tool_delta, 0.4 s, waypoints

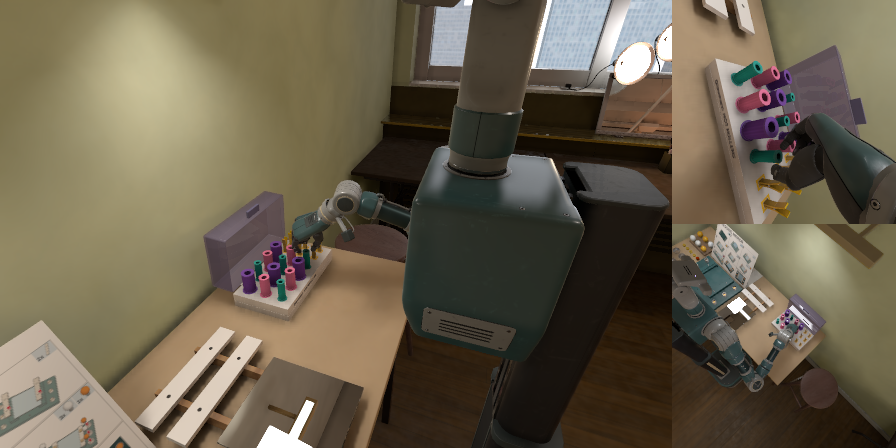R -91 579 872, -10 91 39, -97 0 -23, 14, tips 15 26 124, 15 68 125, 6 44 73, -10 41 65, -21 39 59. Base. Camera 687, 0 49 87, 100 1 0

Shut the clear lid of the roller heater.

R469523424506521518531t500478500i500522500m500500501r500499501l500500500 B500500500
